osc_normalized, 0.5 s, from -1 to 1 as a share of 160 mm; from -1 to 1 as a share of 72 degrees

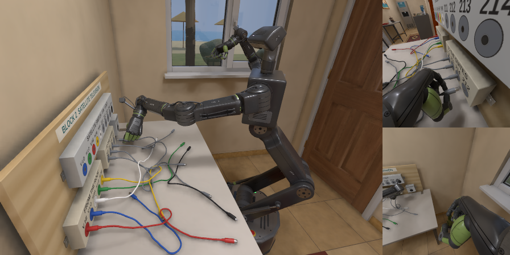R 325 -234 406, 4 57 -82, 100 -8 -1, 10, tips 17 29 107, 17 65 108, 7 44 74, -10 40 66, -21 40 59. L 633 400 66, 41 28 -87, 55 -83 0, 1, tips 17 -35 106, 19 -56 108, 7 -45 62, -10 -43 55, -22 -42 51. Base. Camera 56 1074 574, 28 -85 -45, -94 -33 3

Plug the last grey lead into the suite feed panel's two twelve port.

[0.001, -0.002, -0.001, 0.000, 0.000, 0.000, 0.78, 0.000, 0.000, 0.000, 0.000, 0.000, 0.000, 0.000, 0.000, 0.000, 0.000, 0.000, 0.000, 0.000, 0.000, 0.000, 0.085, 0.026, -0.035, -0.009, 0.010, 0.012, 1.00, 0.000, 0.000, 0.000, 0.000, 0.000, 0.000, 0.000, 0.000, 0.000, 0.000, 0.000, 0.000, 0.000, 0.000, 0.000, 0.000, 0.000, 0.000]
